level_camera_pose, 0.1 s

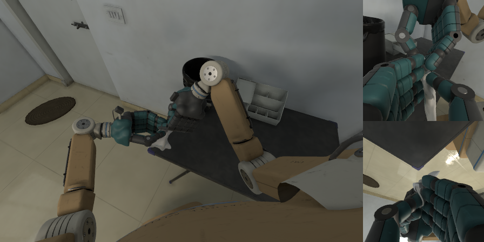R -41 527 363, -54 83 -14, 27 1 -96, 0, tips 0 -14 180, 43 7 184, 14 7 184, -14 7 184, -43 7 184. L -93 551 351, 96 23 14, 17 -15 -97, 1, tips 0 18 181, 43 -9 184, 14 -9 184, -14 -9 184, -43 -9 184. Camera 1488, 0 81 59, 100 0 0
R490632341446583486527501404000t500500500i500500500m500500500r500500500l500500500 L477638338596523514517485403001t500500500i500500500m500500500r500500500l500500500

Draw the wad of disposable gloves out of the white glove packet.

R491631341t500528485i500488494m500488494r500488494l500488494 L477638338596523514517485403000t500492497i500504498m500504498r500504498l500504498
